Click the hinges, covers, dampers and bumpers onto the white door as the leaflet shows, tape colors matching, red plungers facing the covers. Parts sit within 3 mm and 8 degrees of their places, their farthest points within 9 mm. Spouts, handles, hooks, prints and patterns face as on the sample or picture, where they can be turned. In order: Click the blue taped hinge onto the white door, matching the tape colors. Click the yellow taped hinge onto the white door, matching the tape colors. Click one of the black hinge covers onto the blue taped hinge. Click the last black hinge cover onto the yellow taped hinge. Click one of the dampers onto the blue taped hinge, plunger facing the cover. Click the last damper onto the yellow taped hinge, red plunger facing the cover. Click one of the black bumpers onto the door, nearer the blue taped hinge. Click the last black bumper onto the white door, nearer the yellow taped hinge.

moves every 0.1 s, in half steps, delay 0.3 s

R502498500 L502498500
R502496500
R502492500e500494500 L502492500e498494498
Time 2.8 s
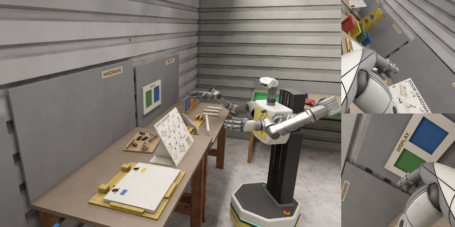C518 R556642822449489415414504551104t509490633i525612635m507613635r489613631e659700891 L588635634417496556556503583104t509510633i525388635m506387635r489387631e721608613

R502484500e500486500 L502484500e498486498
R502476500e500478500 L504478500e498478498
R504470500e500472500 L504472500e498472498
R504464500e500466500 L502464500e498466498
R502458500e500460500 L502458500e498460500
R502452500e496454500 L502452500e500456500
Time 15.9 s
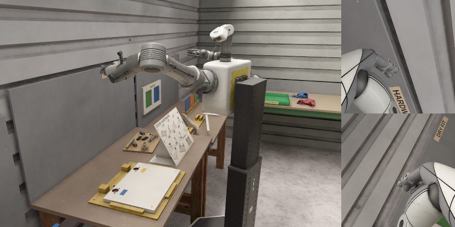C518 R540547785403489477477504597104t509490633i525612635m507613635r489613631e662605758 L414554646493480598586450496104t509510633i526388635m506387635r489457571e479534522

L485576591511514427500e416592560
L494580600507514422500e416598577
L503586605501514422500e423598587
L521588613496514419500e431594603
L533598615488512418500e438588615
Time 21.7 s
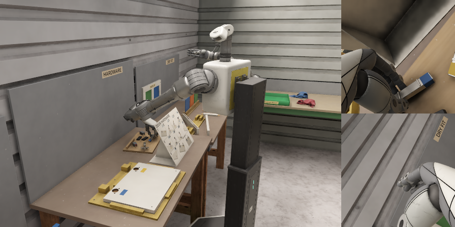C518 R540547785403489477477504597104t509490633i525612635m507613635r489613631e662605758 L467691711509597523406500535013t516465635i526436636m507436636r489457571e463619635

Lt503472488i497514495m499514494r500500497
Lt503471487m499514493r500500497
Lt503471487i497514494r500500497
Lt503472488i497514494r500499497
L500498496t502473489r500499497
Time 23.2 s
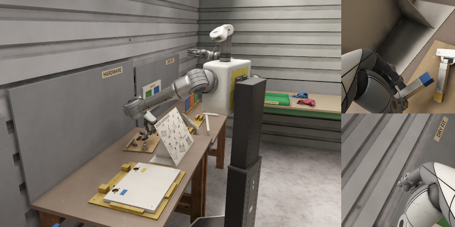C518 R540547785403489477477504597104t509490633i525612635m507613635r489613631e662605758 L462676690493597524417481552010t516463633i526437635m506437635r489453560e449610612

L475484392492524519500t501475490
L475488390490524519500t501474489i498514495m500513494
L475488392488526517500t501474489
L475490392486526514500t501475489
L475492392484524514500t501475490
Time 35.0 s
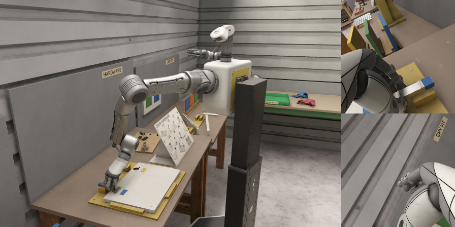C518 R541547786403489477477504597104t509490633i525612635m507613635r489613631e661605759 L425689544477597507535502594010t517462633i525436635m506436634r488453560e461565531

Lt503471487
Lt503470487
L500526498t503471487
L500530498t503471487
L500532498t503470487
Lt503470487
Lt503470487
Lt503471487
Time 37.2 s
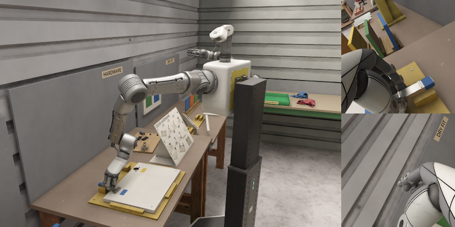C518 R540547785403489477477504597104t509490633i525612635m507613635r489613631e662605759 L424688544481598506535501594010t516463633i525436635m507436635r488453560e461564531

Lt500501500i501500500m499500500
Li500499500m499499500
hold
Lt500501500i500499500m500499500
Lt499504500i500496500m500496500
Lt499508500i500491499m501491500r500502504
L502492498t498510500i499489499m501490500r501503507
L502474500498498500500i499492500m500493500r501503507
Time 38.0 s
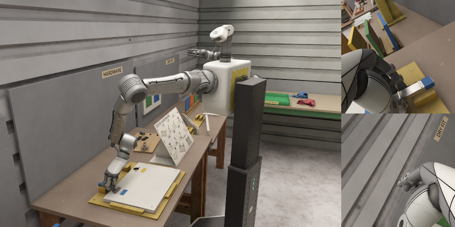C518 R540547785403489477477504597104t509490633i525612635m507613635r489613631e662605758 L424688544481598506535501594016t516466634i526434636m506434635r488453560e461564531

L505458511498492502500r500501506
L512450534496480503500r500500504
L515454558495470505500m500499500
L519462575499464506500
L522470585501462506500
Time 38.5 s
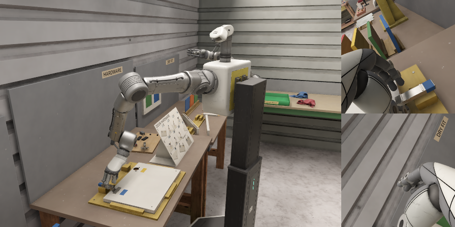C518 R540547785403489477477504597104t509490633i525612635m507613635r489613631e662605758 L425683545480598504531502595037t514476634i525422635m506423635r489457569e462560530

L522476587503462506500
L524480587507464507500e466524544
L524484587511464507500e468522545
L524486585511464505500
L524488585513464506500
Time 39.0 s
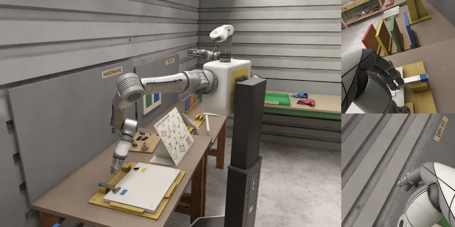C518 R540547785403489477477504597104t509490633i525612635m507613635r489613631e662605758 L429674565474597497500503600038t514476634i525422635m506422635r489457571e455565539

L522490587515464506500
L522492585518466504500
L520494583518468502500
L520494581520468500500
L522496581520466498500
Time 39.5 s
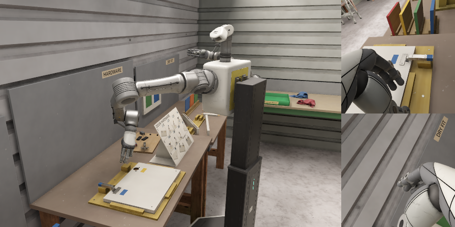C518 R540547785403489477477504597104t509490633i525612635m507613635r489613631e662605758 L435671588469595499468490594038t514476634i525422635m506422635r489457571e448571549

L522496581521466496500
L520498583519468496500
L518498583519468494500
L518500583519468492500e487520539
L520502581517466492500e489522539
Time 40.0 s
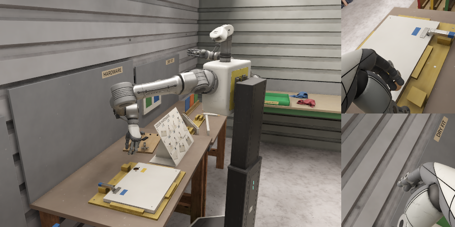C518 R540547785403489477477504597104t509490633i525612635m507613635r489613631e662605758 L440669610469595506441476577038t514476634i525422635m506422635r489457571e445578558

L520502583515466490500
L520502581516466488500
L518504583514468488500
L518506583510466487500
L518508583506466485500
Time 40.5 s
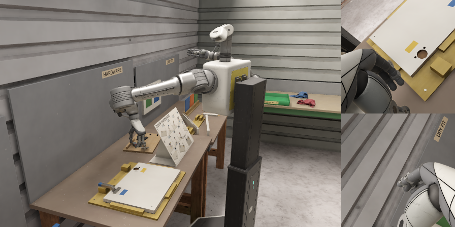C518 R540547785403489477477504597104t509490633i525612635m507613635r489613631e662605758 L445670633474596510419473552038t514476634i525422635m506422635r489457571e442585568

L519508581504466484500
L517510581502466486500
L517514579500466486500
L517516577496466485500
L515520574492468485500
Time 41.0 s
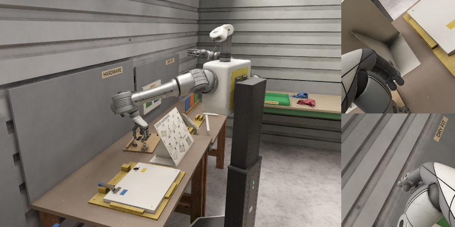C518 R540547785403489477477504597104t509490633i525612635m507613635r489613631e662605758 L450672654484598508404482524038t514476634i525422635m506422635r489457571e442594582

L512522568490470485500
L510526552490474487500
L508530533489480491500
L504532515493490495500
L502528502498496498500
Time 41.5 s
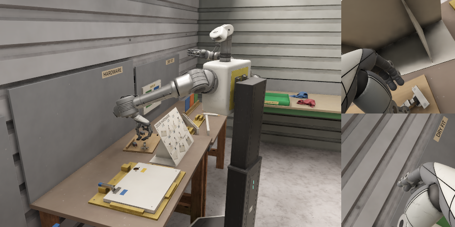C518 R540547785403489477477505597104t509490633i525612635m507613635r489613631e662605758 L455677674497600498400497496038t514476634i525422635m506422635r489457571e444604599

hold
L500504496
hold
hold
hold
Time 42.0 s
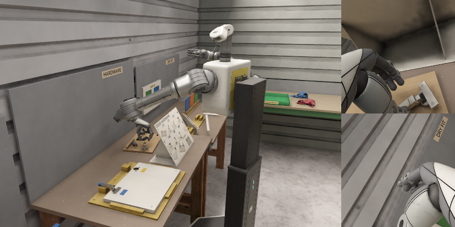C518 R540547785403489477477504597104t509490633i525612635m507613635r489613631e662605758 L456683677501600493401501488038t514476634i525422635m506422635r489457571e446608603

hold
L499498494
hold
hold
hold
L500514498i500501500
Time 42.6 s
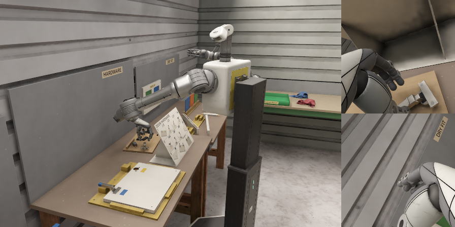C518 R540547785403489477477504597104t509490633i525612635m507613635r489613631e662605758 L455683677501600493401500489038t514476634i525422635m506422635r489457571e446607603

L500530498t501496500i500504500m500504500
L502536496t501493500i500508500m500508500
L500532496t502490500i500510500m500510500
L500524496t502490500i500510500m500510500
L500514498t501491501i500505500m500505500
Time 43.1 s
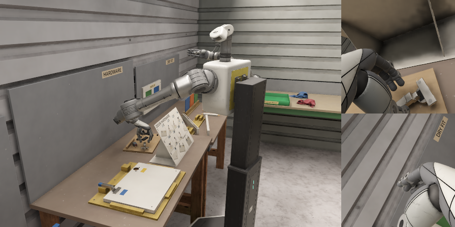C518 R540547785403489477477504597104t509490633i525612635m507613635r489613631e662605758 L455688677501600493401500489030t515473634i525426635m506426635r489457571e448610604

L500506498t500498500i500505500m500505500
Lt500497499i500503499m500502499
Lt501484494i499509497m500508497r500500498
Lt503472488i498513495m500512494r500500497
Lt503471487i497514494m499513493r500500497
